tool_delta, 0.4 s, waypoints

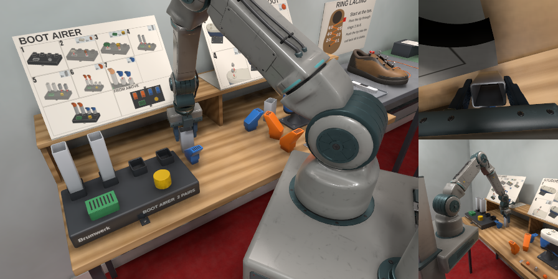R -112 542 837, -7 98 19, 94 0 34, 54. Base. Camera 603, -3 56 83, 100 5 0

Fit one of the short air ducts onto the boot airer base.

R502500489500500500480 B500500500
